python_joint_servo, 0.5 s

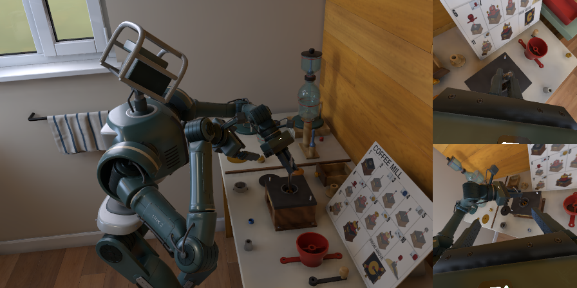R joints 67 40 -23 136 -94 89 53, 362 -78 354, 45 70 -55, 63 -69 -37, 110. L joints 70 34 -61 115 -123 79 36, 507 44 189, 53 -39 -76, -59 -81 0, 11. Torso joints 343. Base. Camera 485 -1078 933, -17 85 -50, 98 17 -6
right.servo_j([1.178, 0.690, -0.405, 2.371, -1.635, 1.553, 0.924])
right.gripper.move(0.110)
left.servo_j([1.219, 0.594, -1.066, 2.001, -2.152, 1.382, 0.630])
left.gripper.move(0.011)
torso.move(0.343)
base.move(0.000, 0.000, 0.000)

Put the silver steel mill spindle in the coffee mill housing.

left.servo_j([1.194, 0.601, -1.078, 2.004, -2.177, 1.360, 0.628])
left.gripper.move(0.000)
